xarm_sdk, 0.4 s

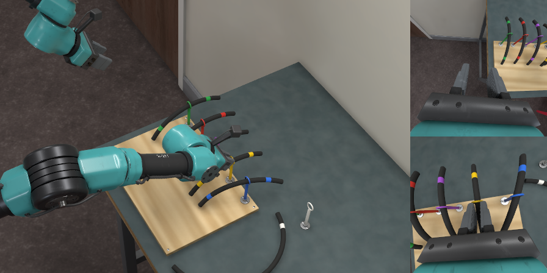R 851 -71 915, 64 18 -75, 27 -96 0, 11. L 592 251 1041, 70 11 -71, 14 -99 0, 38. Camera 480 -1092 2328, 19 61 -77, 97 -26 3
right.set_servo_cartesian([850.6, -70.7, 915.1, -179.9, -41.6, 15.7])
right.set_gripper_position(98)
left.set_servo_cartesian([592.0, 251.3, 1040.8, -179.7, -45.0, 8.1])
left.set_gripper_position(343)

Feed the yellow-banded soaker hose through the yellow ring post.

right.set_servo_cartesian([852.7, -69.8, 915.4, -179.9, -41.7, 15.6])
right.set_gripper_position(0)
left.set_servo_cartesian([591.9, 251.2, 1040.9, -179.7, -45.0, 8.1])
